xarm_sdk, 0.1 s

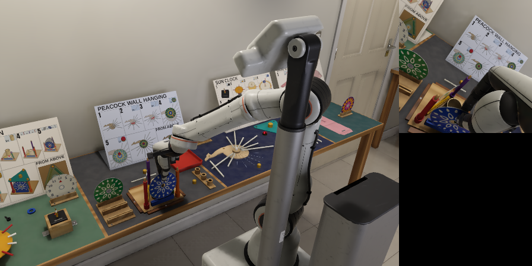R 525 136 145, 9 -1 -100, 99 -12 9, 0, tips 21 59 176, 23 76 178, 9 64 89, -14 61 79, -31 60 72. Base. Camera -440 625 923, 73 -49 -48, -55 -84 2
arm.set_servo_cartesian([524.7, 136.1, 144.7, 175.0, 0.0, 83.2])
arm.set_gripper_position(0)
arm.move_thumb(21.2, 58.7, 176.5)
arm.move_index(23.2, 76.1, 178.1)
arm.move_middle(9.1, 64.0, 89.3)
arm.move_ring(-14.0, 61.4, 79.4)
arm.move_little(-31.2, 59.8, 72.3)
base.move(0.0, 0.0, 0.0)

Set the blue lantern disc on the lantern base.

arm.set_servo_cartesian([532.7, 136.9, 142.2, 175.0, 0.0, 83.7])
arm.move_thumb(22.1, 68.2, 173.5)
arm.move_index(25.1, 67.2, 174.5)
arm.move_middle(9.0, 63.6, 89.5)
arm.move_ring(-14.2, 61.7, 79.1)
arm.move_little(-30.1, 58.9, 73.2)
